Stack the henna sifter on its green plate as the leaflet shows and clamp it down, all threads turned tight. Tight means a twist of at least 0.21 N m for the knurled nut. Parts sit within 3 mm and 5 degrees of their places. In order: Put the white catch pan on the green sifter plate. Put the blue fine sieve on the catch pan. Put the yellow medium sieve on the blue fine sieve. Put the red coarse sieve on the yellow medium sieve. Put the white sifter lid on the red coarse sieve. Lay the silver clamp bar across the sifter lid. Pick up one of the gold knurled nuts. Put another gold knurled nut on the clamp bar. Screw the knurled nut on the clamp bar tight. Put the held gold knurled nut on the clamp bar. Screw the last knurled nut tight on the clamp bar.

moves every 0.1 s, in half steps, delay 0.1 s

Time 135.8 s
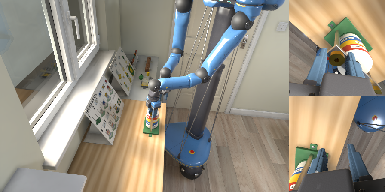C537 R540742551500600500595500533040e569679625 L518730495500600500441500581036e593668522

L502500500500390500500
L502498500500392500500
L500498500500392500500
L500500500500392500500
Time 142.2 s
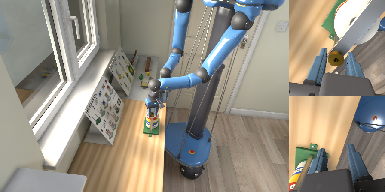C537 R540742551500600500595500533040e569679625 L518730495500600500586500551036e593668522

L500498500500392500500
L500498500500392500500
L500500502500392500500
L500500502500392500500
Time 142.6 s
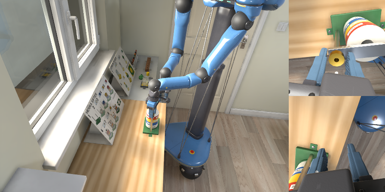C537 R540742551500600500595500533040e569679625 L518730496500600500521500598036e593668522

L500500500500392500500
L500500500500392500500
L500500500500392500500
L500498500500392500500
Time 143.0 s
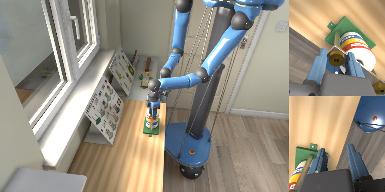C537 R540742551500600500595500533040e569679625 L518730496500600500452500588036e593668522

L500498500500392500500
L500500500500392500500
L502500500500392500500
L502498500500392500500
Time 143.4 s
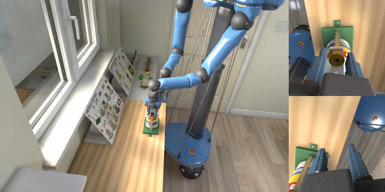C537 R540742551500600500595500533040e569679625 L518730495501600500403500524036e593668522

L500500500498392500500
L500500500498392500500
L500500502500392502500
L500500500500392502500
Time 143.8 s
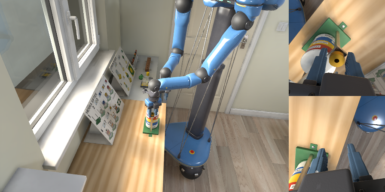C537 R540742551500600500595500533040e569679625 L518730496500600500422500437036e593668522

L500500500500392500500
L500498500500392500500
L500498500500400500483
L500500500500430500500
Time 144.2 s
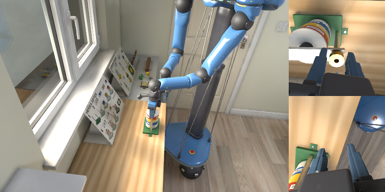C537 R540742551500600500595500533040e569679625 L518730495500600500491500400036e593668522

L500500500500464500500
L500500500500486500500
hold
hold
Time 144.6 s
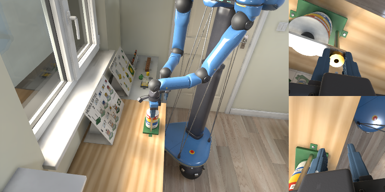C537 R540742551500600500595500533040e569679625 L518730495500600500508500400027e593668522

L500498500
L500498500500502500492
hold
hold
L500498500500546500500
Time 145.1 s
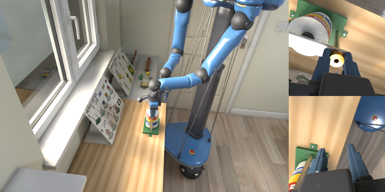C537 R540742551500600500595500533040e569679625 L518730495500600500507500400026e593668522

L500498500500590500500
L500498500500606500500
L500498500500608500500
L500498502500608500500
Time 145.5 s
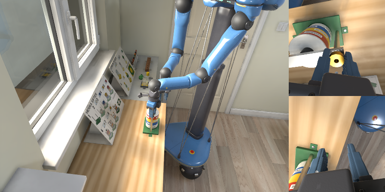C537 R540742550500600500595500533040e569679625 L518730495500600500446500416026e593668522

L500498502500608500500
L502498502500608500500
L502498502500608500500
L502498502500608500500
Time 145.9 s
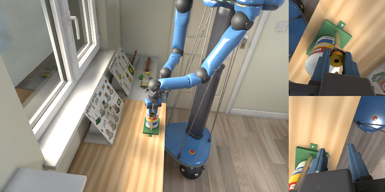C537 R539742550500600500595500533040e569679625 L518730495500600500400500492026e593668522

L502498502500608500500
L502498502500608500500
L502498502500608500500
L502498502500610500500
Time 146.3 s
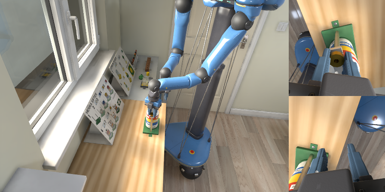C537 R539742550500600500595500533040e569679625 L518730495500600500420500560026e593668522

L502498502500608500500
L502498502500608500500
L502498502500608500500
L504498502500608500500
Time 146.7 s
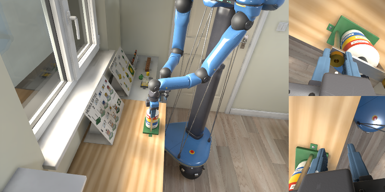C537 R539742550500600500595500533040e569679625 L518730495500600500499500600026e593668522

L504498500500608498500
L504498500500608498500
L502498500500608500500
L502498500500608500500
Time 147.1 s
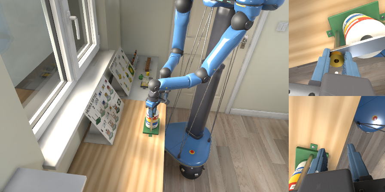C537 R539742551500600500595500533040e569679625 L518730496500600500565500576026e593668522

L502498500500608500500
L502498500500608500500
L502498500500608498500
L502498500500608498500
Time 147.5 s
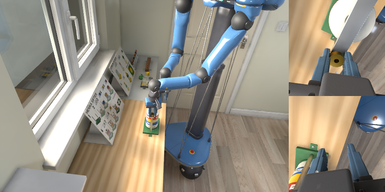C537 R540742551500600500595500533040e569679625 L518731496500600500600500493026e593668522

L502498500500608500500
L502498500500608500500
L502498500500602500510
L502498500500570500500
